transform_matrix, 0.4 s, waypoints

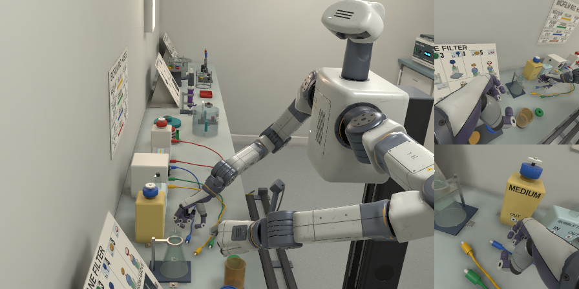R 480 -114 31, 3 41 -91, 100 -7 1, 18, tips 17 24 106, 17 70 108, 6 43 75, -10 40 66, -21 39 59. L 380 261 243, -12 -70 -71, -99 17 0, 21, tips 17 -22 106, 17 -72 107, 6 -44 74, -10 -40 66, -21 -39 60. Base. Camera 515 1228 870, -8 -93 -37, -100 6 6
right matrix: 0.064 0.997 0.034 0.480 0.911 -0.073 0.406 -0.114 0.407 0.005 -0.913 0.031; gripper: 0.018; thumb: 0.017 0.024 0.106; index: 0.017 0.070 0.108; middle: 0.006 0.043 0.075; ring: -0.010 0.040 0.066; little: -0.021 0.039 0.059
left matrix: -0.119 -0.986 -0.119 0.380 -0.699 0.169 -0.695 0.261 0.705 0.000 -0.709 0.243; gripper: 0.021; thumb: 0.017 -0.022 0.106; index: 0.017 -0.072 0.107; middle: 0.006 -0.044 0.074; ring: -0.010 -0.040 0.066; little: -0.021 -0.039 0.060
base: 0.000 0.000 0.000

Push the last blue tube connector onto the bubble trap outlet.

right matrix: 0.164 0.984 0.070 0.483 0.900 -0.178 0.399 -0.103 0.405 -0.002 -0.914 0.004; gripper: 0.011; thumb: 0.017 0.027 0.106; index: 0.018 0.062 0.108; middle: 0.006 0.043 0.074
left matrix: -0.120 -0.986 -0.119 0.380 -0.699 0.168 -0.695 0.261 0.705 0.000 -0.709 0.243
